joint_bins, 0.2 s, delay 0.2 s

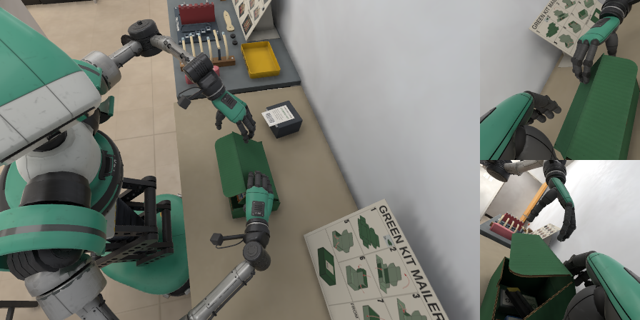R joints 38 52 -32 103 122 -50 -60, 499 -93 940, 12 63 -77, 26 73 64, 84, tips 15 -3 124, 21 98 125, 4 95 125, -13 91 121, -27 92 108. L joints 94 55 -71 121 77 -69 28, 475 80 1018, 3 -2 -100, -76 64 -4, 87, tips 15 4 125, 21 -98 125, 4 -98 125, -13 -99 122, -27 -99 105. Torso joints 219. Base. Camera 392 -381 1645, 12 49 -86, 98 -20 2

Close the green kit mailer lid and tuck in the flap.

128 128 128 128 128 128 128 219 128 128 128 128 128 128 128 128 128 128 128 128 128 128 128 129 119 124 141 98 116 174 168 128 123 128 128 132 128 128 131 128 128 133 128 128 132 129 128 128 128 128
